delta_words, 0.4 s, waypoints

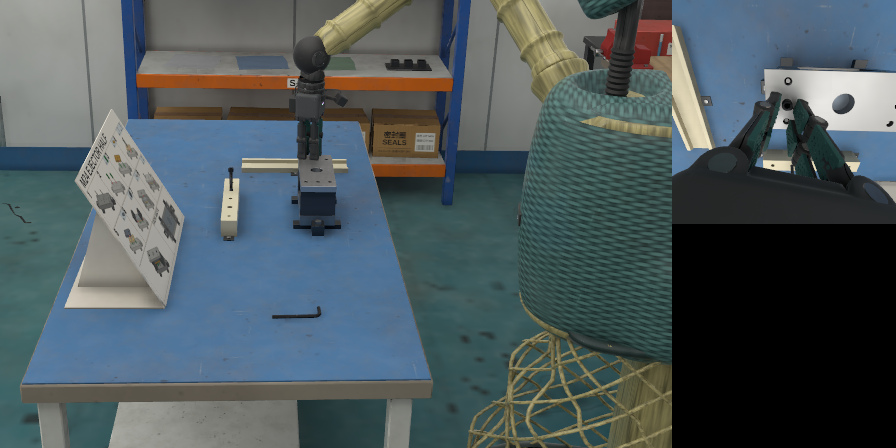R -36 788 2143, 0 100 0, -20 0 -98, 20. Base. Camera 922, 1 42 91, 100 -3 0

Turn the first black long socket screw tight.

R right 3 down 1 near 13 ccw 53 B500500500
